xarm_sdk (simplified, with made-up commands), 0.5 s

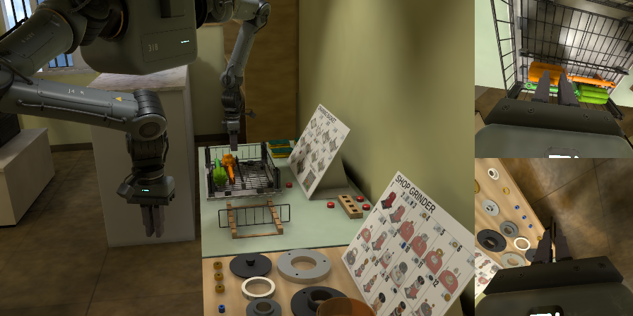R 250 -313 251, 0 0 -100, -94 -34 1, 12. L -85 570 128, 0 0 -100, 59 -81 0, 20. Base. Camera 895 -990 742, -50 80 -34, 86 51 -4
right.set_servo_cartesian([250.2, -312.6, 250.8, 179.7, -0.1, -70.3])
right.set_gripper_position(107)
left.set_servo_cartesian([-85.3, 570.1, 128.2, 179.9, 0.1, 36.2])
left.set_gripper_position(179)
base.move(0.0, 0.0, 0.0)

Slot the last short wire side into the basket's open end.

right.set_servo_cartesian([250.3, -312.7, 250.9, 179.7, -0.1, -70.3])
left.set_servo_cartesian([1.1, 475.9, 128.5, 179.9, 0.1, 36.7])
base.move(0.0, 0.1, 0.0)
